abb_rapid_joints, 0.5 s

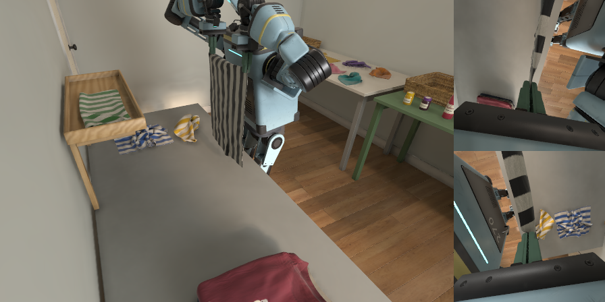R joints 129 18 -68 118 129 -101 19, 210 -41 1300, 4 0 -100, 100 1 4, 1. L joints 131 63 -68 131 137 -115 -9, 210 274 1303, 4 0 -100, -100 0 -4, 2. Torso joints 515. Base. Camera 715 1145 1611, -36 -75 -56, -90 44 0
T_ROB_R: MoveAbsJ [128.7,18.3,-68.4,118.0,128.9,-101.4,18.6], vmax, fine, tool0;
T_ROB_R: g_MoveTo 1.4;
T_ROB_L: MoveAbsJ [131.0,63.4,-67.7,130.9,136.6,-114.7,-9.0], vmax, fine, tool0;
T_ROB_L: g_MoveTo 2.4;
Set_torso [515.1];
Set_base [0.0,0.0,0.0];

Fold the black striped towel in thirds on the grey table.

T_ROB_R: MoveAbsJ [125.9,18.7,-71.9,123.0,121.1,-99.2,19.0], vmax, fine, tool0;
T_ROB_R: g_MoveTo 0.7;
T_ROB_L: MoveAbsJ [126.2,66.5,-68.3,136.7,127.9,-110.2,-10.9], vmax, fine, tool0;
T_ROB_L: g_MoveTo 0.0;
Set_base [0.1,0.0,0.0];
